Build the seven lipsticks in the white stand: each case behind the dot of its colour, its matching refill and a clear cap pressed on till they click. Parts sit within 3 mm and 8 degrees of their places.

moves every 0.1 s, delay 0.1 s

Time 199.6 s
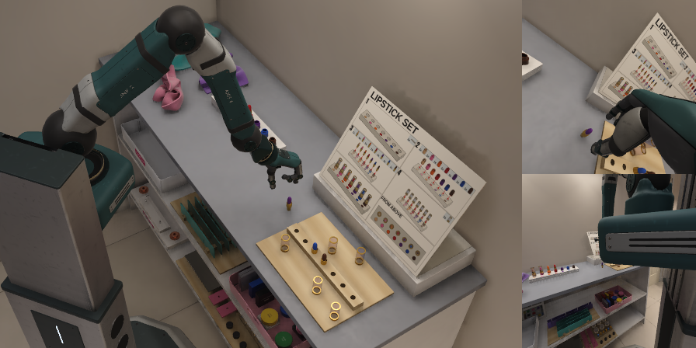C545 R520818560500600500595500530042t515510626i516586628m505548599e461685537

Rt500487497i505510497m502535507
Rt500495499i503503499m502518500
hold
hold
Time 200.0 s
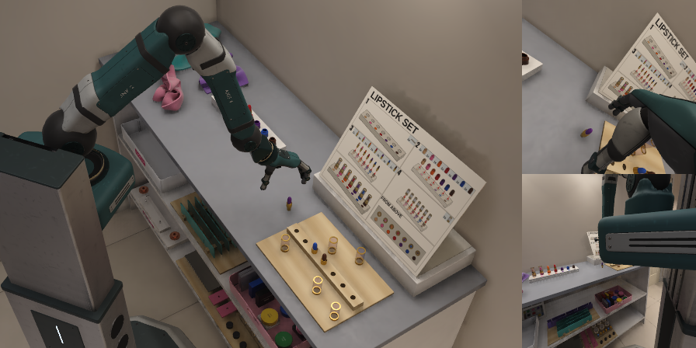C545 R520818560500600500595500530096t515488623i523605624m506602625e461685537

R501501500t500503501i500496501m500496500
R502501501t500512501i500483501m500488500
R503503501t500511501i500484501m500488500
R503505502t500513500i500487500m500488500
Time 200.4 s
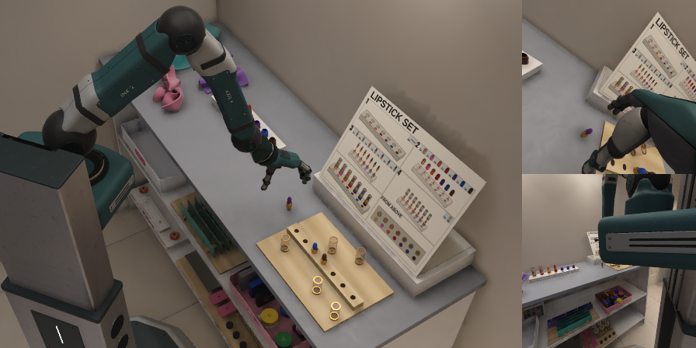C545 R520819560500600500595500530092t515492624i524598625m506600625e461685537

R504508502t500511500i500487500m500488500
R505509502t500512500i500487500m500488500
R505510502t500513500i500488500m500488500
R505510502t500511500i500488500m500488500
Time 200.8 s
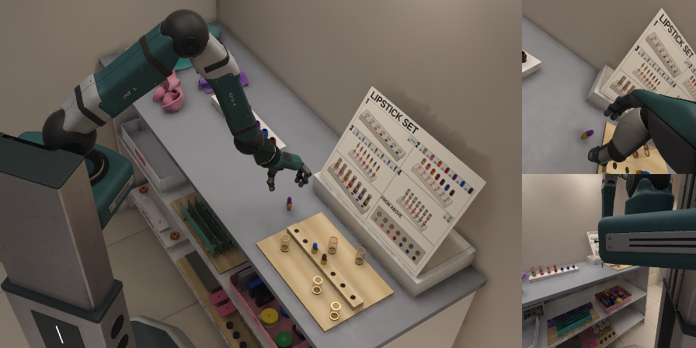C545 R522821561500600500595500530063t515506624i524582625m506586625e463688538

R504510502t500510500i500488500m500488500
R504509502t500510500i500495500m500488500
R503508501t500510500i500496500m500495500
R502507501t500502500i499500500m500498500
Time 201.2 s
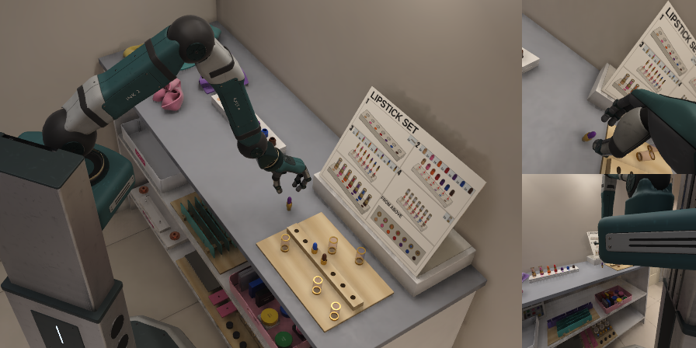C545 R524826562500600500595500530031t515521624i524566625m506569625e466692539

R501505500t501502499i499496499m500497499
R500503500t500504500i500499500m500497500
Rt500505499i500499500m500498499
R500500500t501509498i500497499m500497499
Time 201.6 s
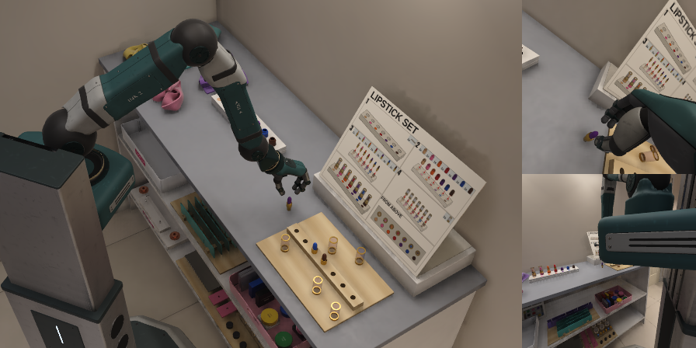C545 R524828562500600500595500530023t515526624i523564625m506565625e467694539

Rt500501500i500499500m500499500
Rt500503500i500498500m500498500
Rt500498501i500502501m500501501
Rt500498501m500502501
R500502500
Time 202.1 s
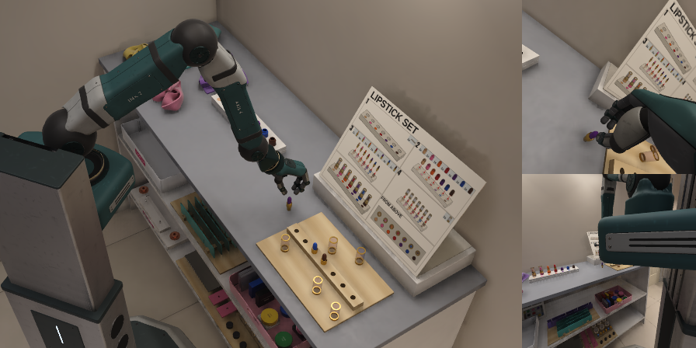C545 R524828562500600500595500530016t516532624i523563625m506563625e467694540

R500513500m500501500
R501525500
R500528500
R500524500
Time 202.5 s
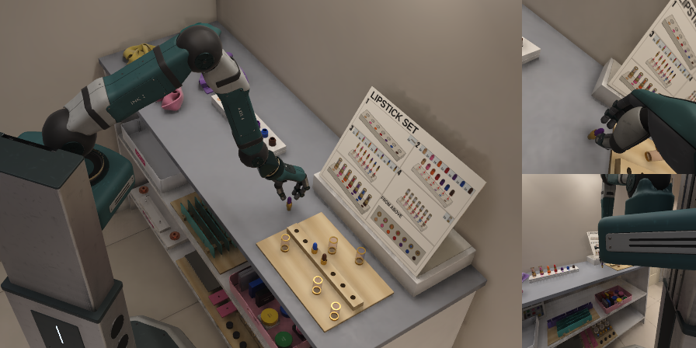C545 R524833562500600500595500530020t515529625i523564625m506564625e470698540

R499515500
R500508500
R500503500
hold
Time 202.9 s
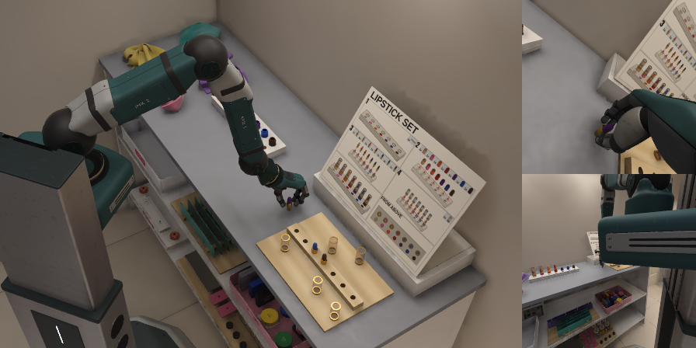C545 R524841562500600500595500530020t515529625i523564625m506564625e472704541

R500500500
hold
Rt500506500i500495500m500495500
hold
Rt500506500i500494500m500495500
Ri500494500m500495500
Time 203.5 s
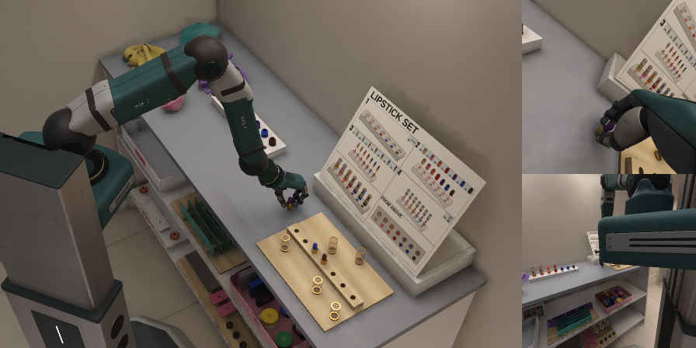C545 R525841562500600500595500530012t515533625i524560626m506561625e472705541

Rt500504499i500498499m500498499
Rt501510497i499497498m500497498
Rt501516494i499495497m500495497
Rt501517494i499493498m499493497
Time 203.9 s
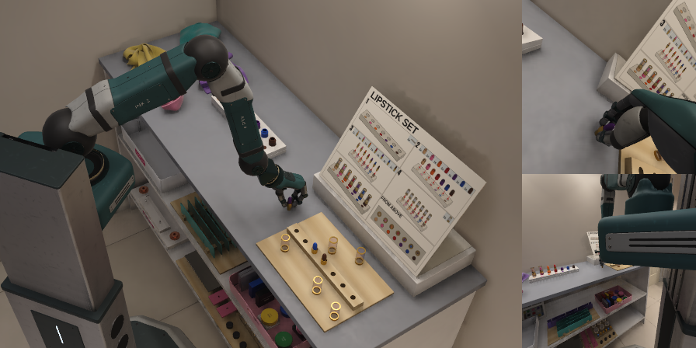C545 R524841562500600500595500530009t515534625i524558625m506559625e472704541

Ri499492498m499492497
R500495500
R500489500t501514495i498492497
R499481503500499500500
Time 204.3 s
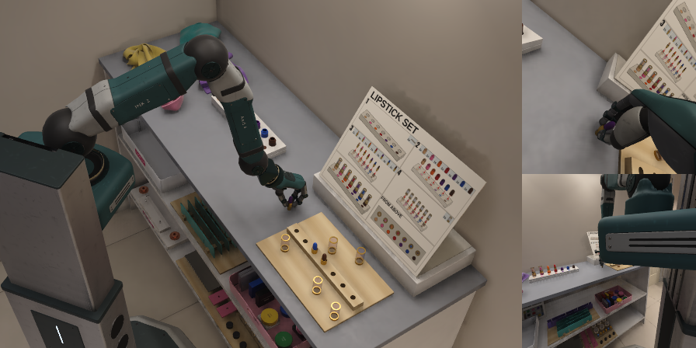C545 R524840562500600500595500530007t515536624i525558626m506559625e472704541

R497478508500498500500
R493482522500495500500
R489490537500492500500
R486494547500490499500
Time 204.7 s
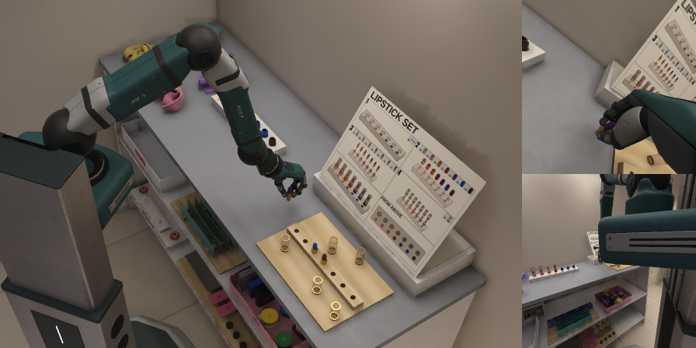C545 R523832566500600500594500533007t515536624i524558625m506559625e468697542

R484494551500489499500
R483494552500489500500
R483494553501489500500
R484495553501490499500
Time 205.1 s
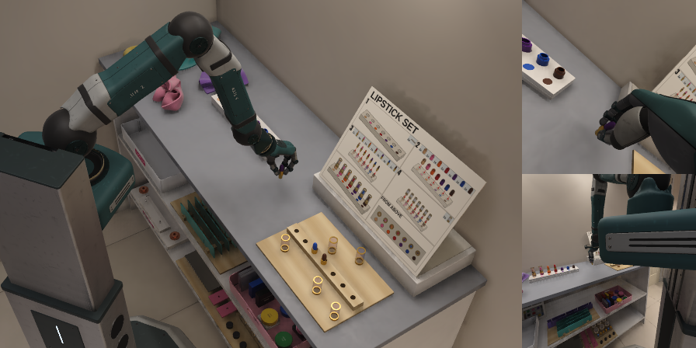C545 R517830586501600500588499548007t515536624i524558625m506559625e463697553

R483495553501490499500
R483494553501490500500
R482494553501490500500
R482494553501490500500
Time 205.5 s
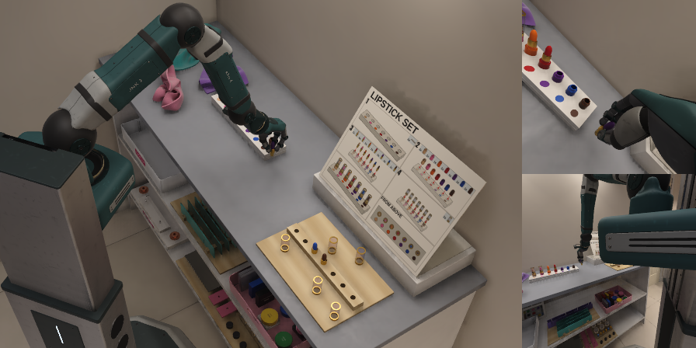C545 R511828608501600501580498560007t515537624i524558625m506558625e458697562

R483495552501491499500
R483495552501491499500
R483495551501491500500
R486497543501493500500i498491497
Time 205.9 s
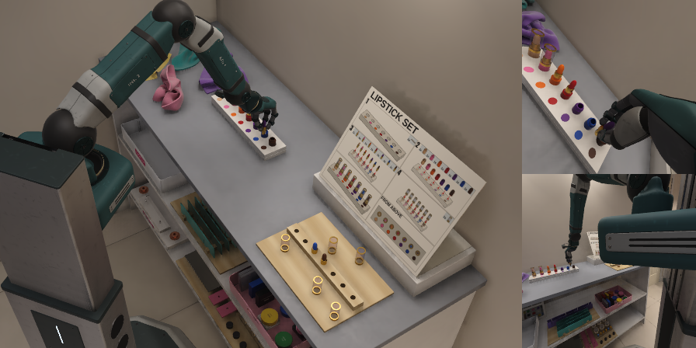C545 R505826629502600502571497570007t515537624i524558625m506558625e452700571

R489499531501495500500
R493503517
R497506506
R499505501
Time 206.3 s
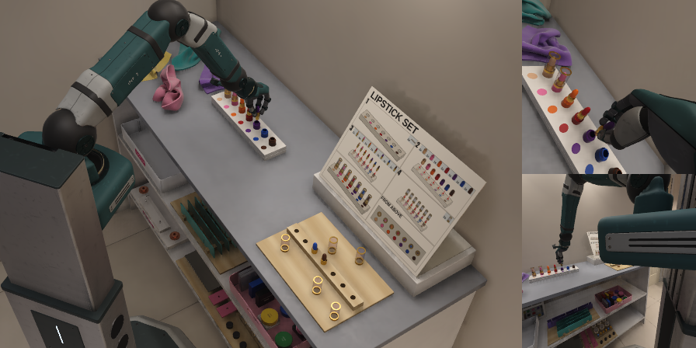C545 R501825643502600502565497576007t515537624i524558625m506558625e449704576

hold
R500501500
hold
hold
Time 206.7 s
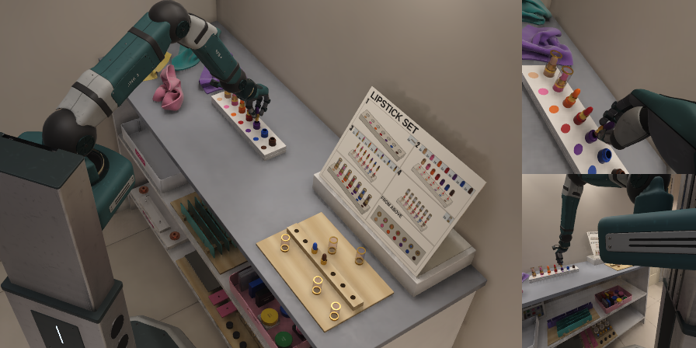C545 R501827643502600503565497576007t515537624i524558625m506558625e449705577

hold
R500501499
R500503499
R500506499
R500508500
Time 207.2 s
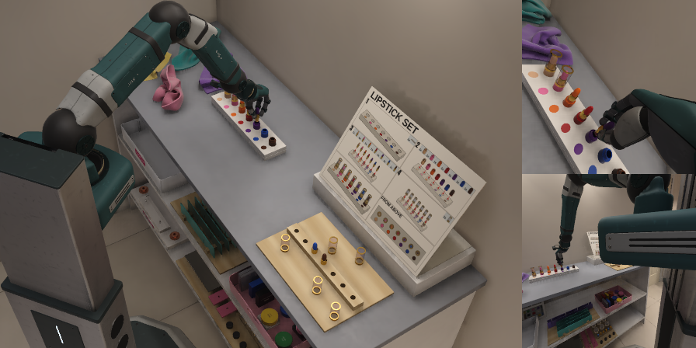C545 R501827643502600503566497575007t515537624i524558625m506558625e449705577

hold
R500502500
hold
hold
R500503500t502517494i497489496m500492496
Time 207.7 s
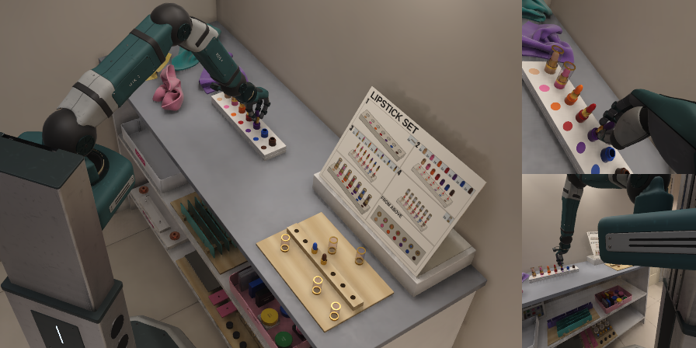C545 R501830643502600503565496575007t515537624i524558625m506558625e450707577

R500507500t503522491i497486494m500489494
R500510500t503523490m500488494
R500511500i497486494
R500510499
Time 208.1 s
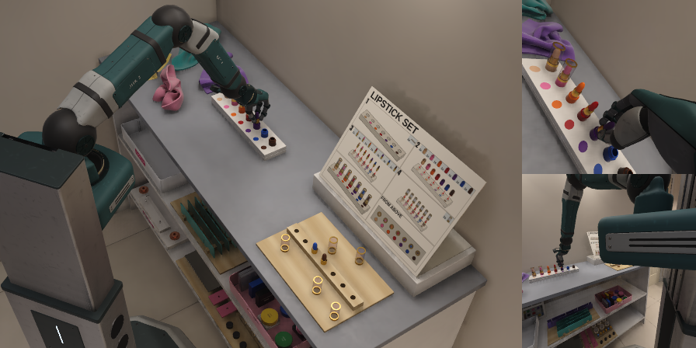C545 R501832643502600503565496575006t516537624i525557625m506558625e450709578

R499512499500500500500m500489495
R499512500
R499511499t502525490i497489496
hold
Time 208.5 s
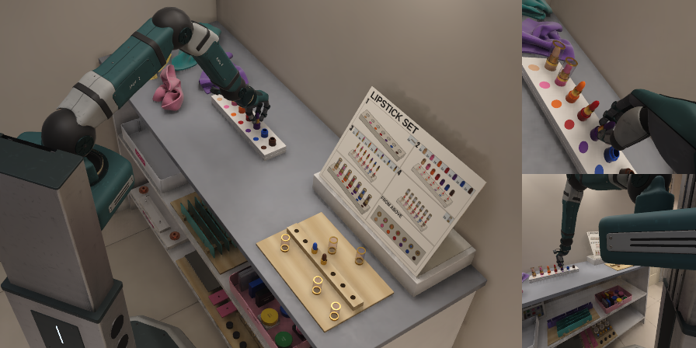C545 R501833643503600504565495575006t516536624i525557625m506558624e451710578

hold
R499506499t502519493i498491497m499492497
R499501499t500506498i499497499m500497499
R499499500t500499500i500501500m500501500
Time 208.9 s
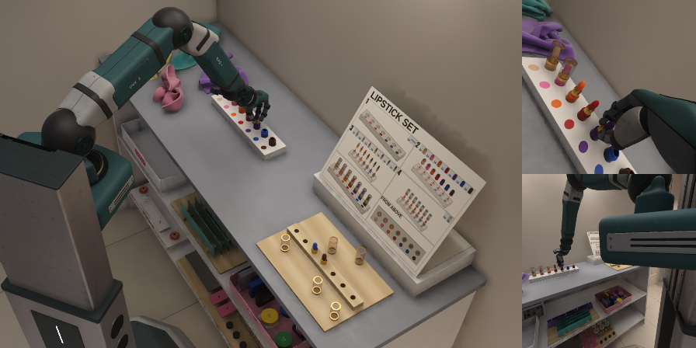C545 R501832643503600504566495575006t516537624i525558625m506558625e450710578

R499498500t500497500i500503500m500503500
R500492500t500495500i500504500m500505500
R500485500
R500476500i500503500m500502500
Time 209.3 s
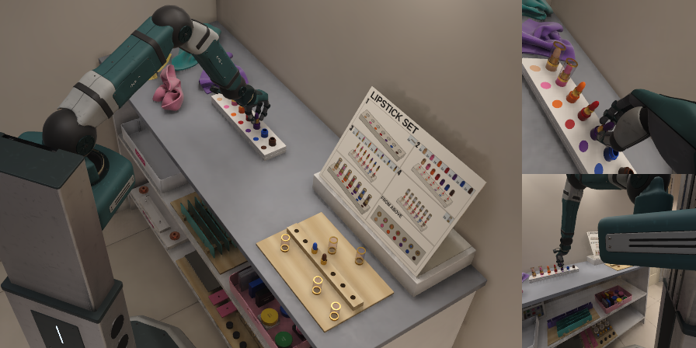C545 R501831643502600503565496575013t516533624i525561625m506561625e450708578

R501471496i499502500
R507473481500503500500t500499500
R512480463500506501500m500501500
R516490452499508501500
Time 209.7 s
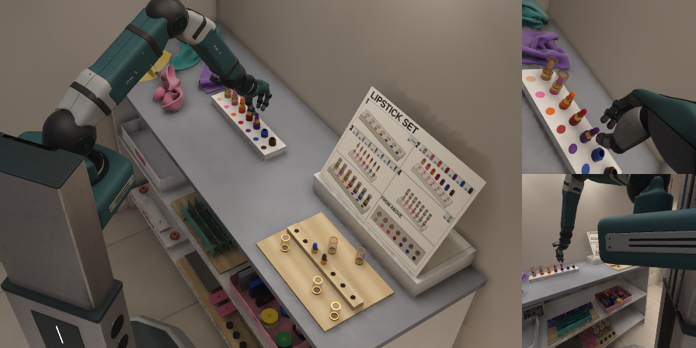C545 R502821640503600503567496574018t515531624i524564625m506563625e448699574

R517498450499509501500
R517503449499509500500
R518503448499509500500
R518503447499510500500
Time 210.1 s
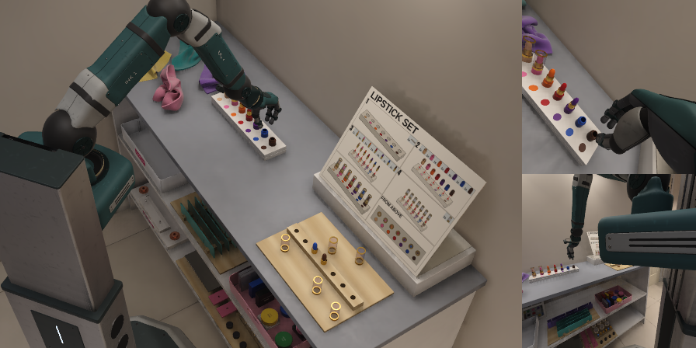C545 R508818620502600503575497566019t515530624i524564625m506564625e452693565

R518503448499510500500
R518504448499510501500
R519504447499511501500
R519503447499511500500
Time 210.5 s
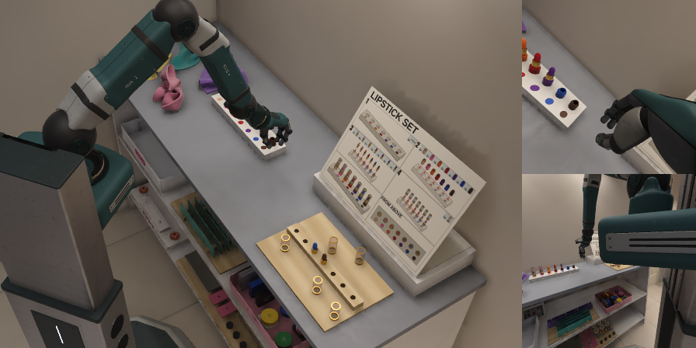C545 R514820598502600502584497554019t515530624i524564625m506564625e457690556

R518503447500511500500
R518503447499511500500
R518503446499511500500
R518503447499511500500
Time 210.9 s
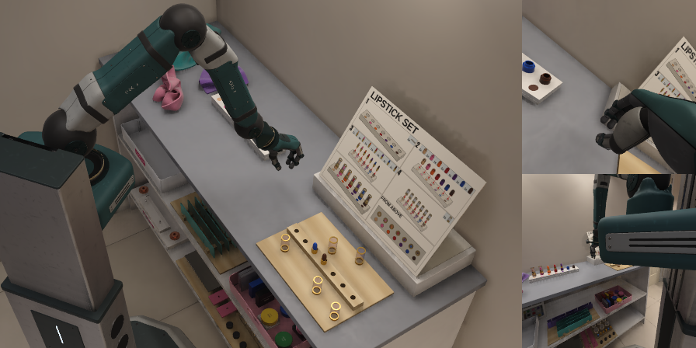C545 R521821577501600501592498540019t515530624i524564625m506564625e462689546

R518503447499511500500
R517503447499511501500
R518503446500512501500
R518503446500512500500
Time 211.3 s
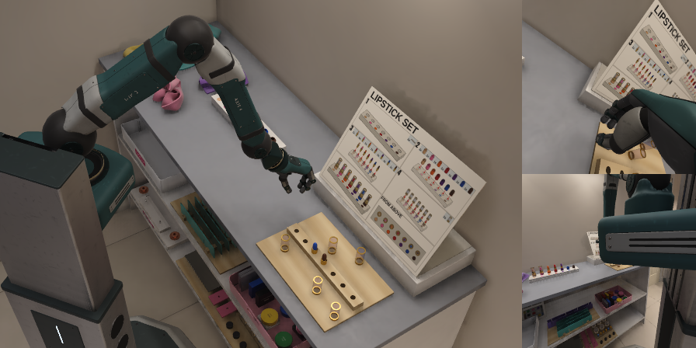C545 R528822555501600500597499525019t515530624i524564625m506564625e466690535

R517503447499511500500
R517504447499510500500
R516505448499510500500
R514506455500509500500
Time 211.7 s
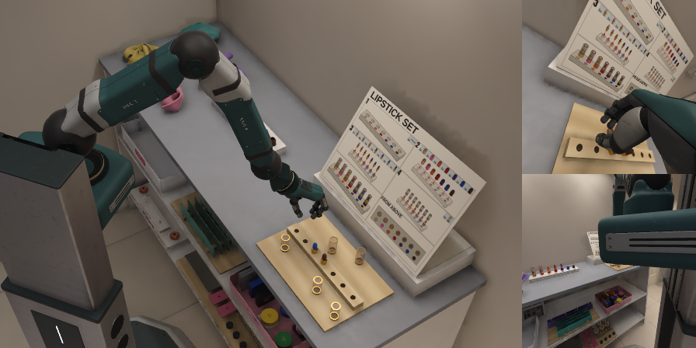C545 R535824534500600500600500509019t515530624i524564625m506564625e469692524

R511507466500507500500
R506508480
R502508490
R500506496500500500500
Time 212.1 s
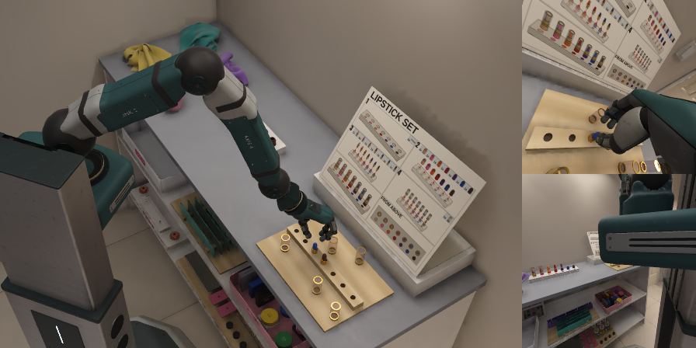C545 R540827520500600500600500499019t515530624i524564625m506564625e471695517

hold
R500500500500500500500
R500500500
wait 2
R500509501
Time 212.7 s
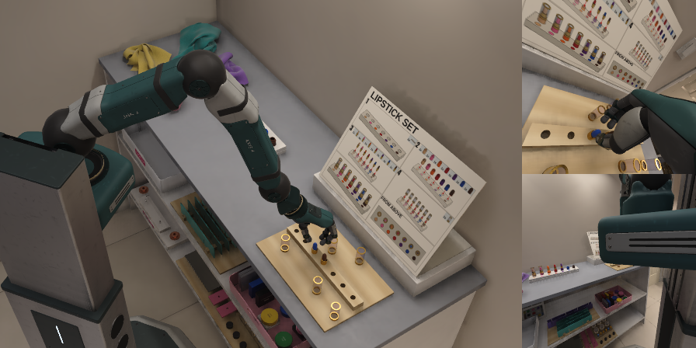C545 R540828519500600500600500499019t515530624i524564625m506564625e472697516

R500518501
R501522501
R501520500
R499514500
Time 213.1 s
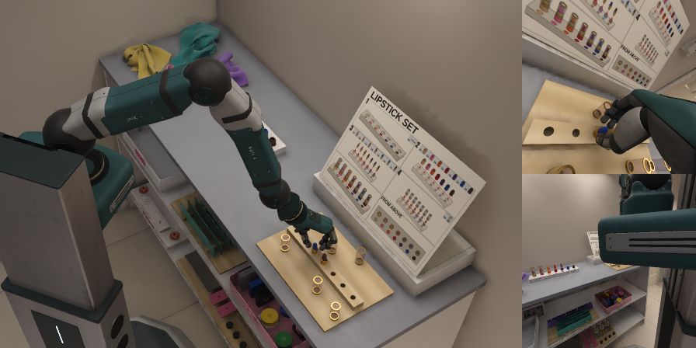C545 R540835519500600500600500499019t515530624i524564625m506564625e475701516

R499508500
R500503500
hold
hold
